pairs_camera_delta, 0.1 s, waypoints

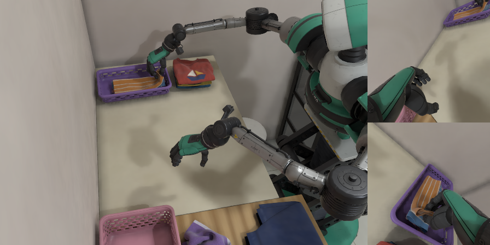R -119 -212 1587, 0 72 70, -98 15 -16, 3, tips 15 36 124, 22 52 126, 4 55 125, -13 54 122, -28 56 110. L 23 119 1125, 0 72 70, 95 23 -23, 60, tips 15 -9 124, 21 -85 125, 4 -84 126, -12 -85 122, -27 -87 109. Base. Camera 1772, 0 -72 -69

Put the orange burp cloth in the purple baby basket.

R: position x=+0 y=+1 z=+0 rotation rx=+1.0 ry=+4.1 rz=-4.3 grip=+8 thumb thumb_x=+1 thumb_y=+0 thumb_z=+0 index index_x=-1 index_y=+11 index_z=-1 middle middle_x=+0 middle_y=+6 middle_z=-1 ring ring_x=+0 ring_y=+5 ring_z=+0 little little_x=+0 little_y=+4 little_z=+0 | L: position x=+0 y=+0 z=+0 grip=-1 thumb thumb_x=+0 thumb_y=+0 thumb_z=+0 index index_x=+0 index_y=-1 index_z=+0 middle middle_x=+0 middle_y=+0 middle_z=+0 ring ring_x=+0 ring_y=+0 ring_z=+0 little little_x=-1 little_y=+0 little_z=+1 | base forward=+0 left=+0 turn_left=+0.0
